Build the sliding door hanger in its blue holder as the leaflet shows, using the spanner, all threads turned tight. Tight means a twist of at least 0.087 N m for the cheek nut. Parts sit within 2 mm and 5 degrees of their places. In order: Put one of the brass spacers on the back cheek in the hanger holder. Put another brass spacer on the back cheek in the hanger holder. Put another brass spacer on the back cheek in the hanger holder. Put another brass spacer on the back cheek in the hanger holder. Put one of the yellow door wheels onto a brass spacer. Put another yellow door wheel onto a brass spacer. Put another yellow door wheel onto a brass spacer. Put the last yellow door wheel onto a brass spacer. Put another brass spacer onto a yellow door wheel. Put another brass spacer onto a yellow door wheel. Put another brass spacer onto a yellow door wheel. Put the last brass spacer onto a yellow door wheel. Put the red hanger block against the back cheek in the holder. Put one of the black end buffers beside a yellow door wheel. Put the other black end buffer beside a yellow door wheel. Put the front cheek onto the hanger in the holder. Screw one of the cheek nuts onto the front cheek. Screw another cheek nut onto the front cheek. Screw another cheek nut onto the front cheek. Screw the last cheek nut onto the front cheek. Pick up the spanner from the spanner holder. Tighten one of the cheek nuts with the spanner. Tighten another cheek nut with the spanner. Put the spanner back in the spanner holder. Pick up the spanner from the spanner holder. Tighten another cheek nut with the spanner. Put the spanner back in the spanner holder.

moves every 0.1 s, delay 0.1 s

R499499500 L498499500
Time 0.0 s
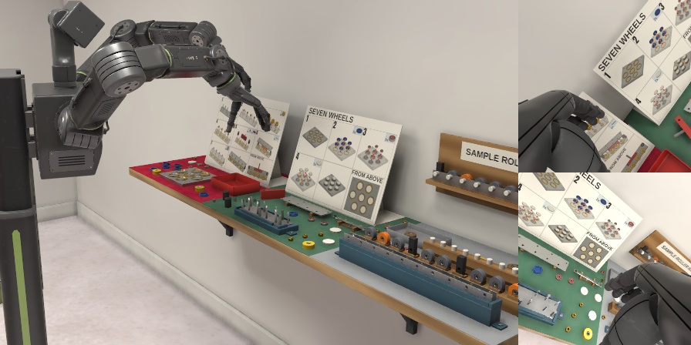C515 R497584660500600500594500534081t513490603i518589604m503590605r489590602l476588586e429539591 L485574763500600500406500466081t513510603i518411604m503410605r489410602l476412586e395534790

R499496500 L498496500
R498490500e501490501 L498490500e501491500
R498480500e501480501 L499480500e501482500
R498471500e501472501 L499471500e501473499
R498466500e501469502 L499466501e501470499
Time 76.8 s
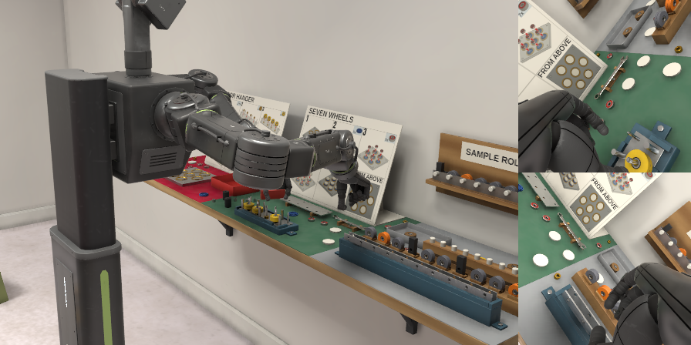C515 R559623609500600500560500580012t514522591i514557592m505536562r491534555l482533550e505572527 L518636676500600500404500473025t513487605i513435605m506464562r492466555l482468549e460568733

hold
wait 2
Rt500498503i499503504
Rt500489511i498513512
Rt499477513i498525512
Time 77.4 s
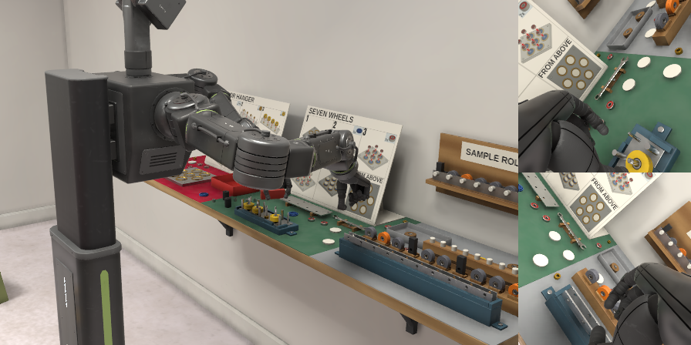C515 R559623609500600500560500580013t514522591i514558593m505536562r491534555l482533550e505572527 L518636676500600500404500473025t513487605i513435605m506464562r492466556l482468550e460567733

Rt501473509i500524507
Rt499479502i501518500
hold
Rt498495499
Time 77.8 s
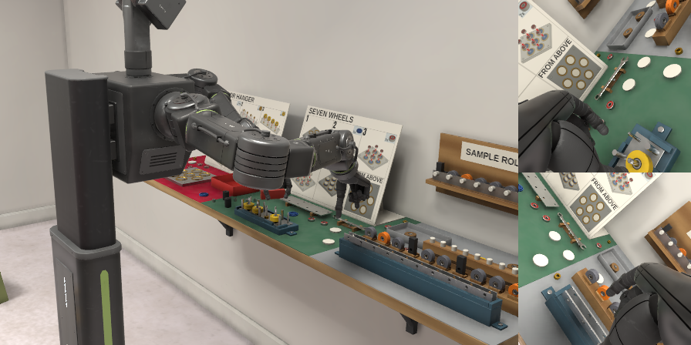C515 R559623609500600500560500580054t514494604i513586605m505536562r491534555l482533550e505572527 L518636676500600500404500473025t513487605i513435605m506464562r492466556l482468550e460567733

Ri500501500
hold
hold
B500494504
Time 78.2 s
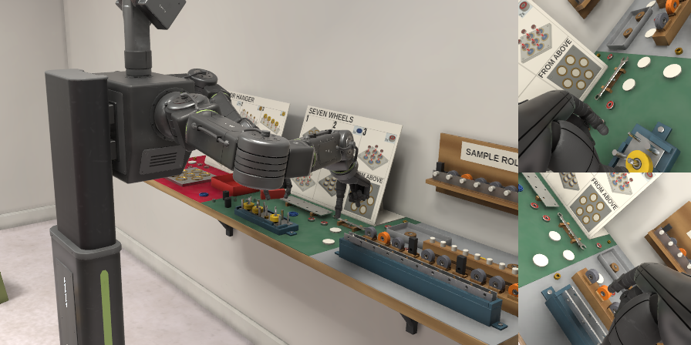C515 R559623609500600500560500580061t512489603i513589604m505536562r491534555l482533550e505572527 L518636676500600500404500473025t513487605i513435605m506464562r492466556l482468550e460567733

B499484512
B499473522
B499463529
B499453536
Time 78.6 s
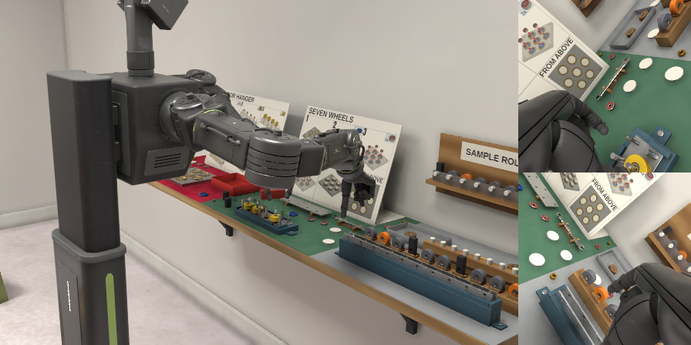C515 R563622609501600500556500583061t512489603i513589604m505536562r491534555l482533550e511572525 L520636674500600499405500469025t513487605i513435605m506464562r492466556l482468550e459567729

B499446541
B500442545
B500440547
B500440548
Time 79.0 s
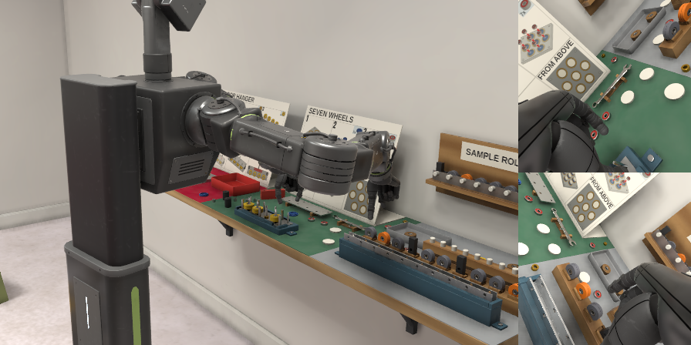C515 R578623608500600500546500589061t512489603i513589604m505536562r491534555l482533550e534572519 L527636667500600500409500458025t513487605i513435605m506464562r492466556l482468550e460567716

B499442545
B499447541
B499453536
B499462529
